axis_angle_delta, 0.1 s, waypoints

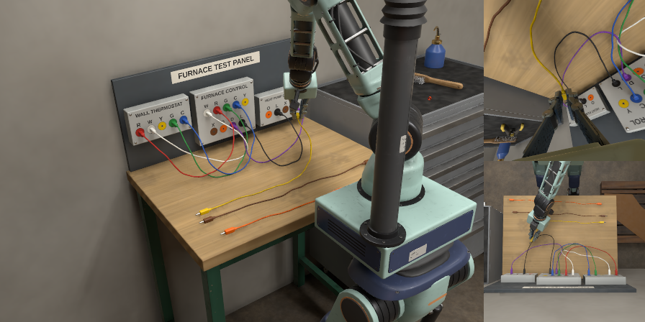R 541 -118 161, 48 -31 -82, 53 85 0, 11. Base. Camera -622 742 785, 77 -42 -48, -51 -86 -6

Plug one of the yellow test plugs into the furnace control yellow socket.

position: 4.8 3.4 0.9; rotation: 0.01 -0.03 1.00 13.5; gripper: 0.0
base: 0.0 0.0 0.0
